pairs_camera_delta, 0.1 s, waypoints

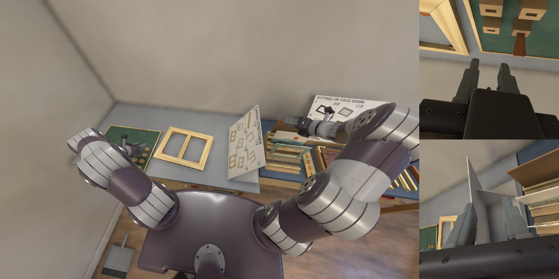R 400 -82 696, -28 -27 92, 86 35 36, 40. L -443 37 912, 20 -23 95, -96 -26 14, 31. Base. Camera 879, 0 -56 -83

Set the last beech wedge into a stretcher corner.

R: position x=+1 y=+0 z=+1 rotation rx=-0.3 ry=+0.1 rz=+0.4 | L: position x=-37 y=+13 z=+2 rotation rx=+2.4 ry=-2.2 rz=-6.9 | base forward=+0 left=-1 turn_left=+0.0
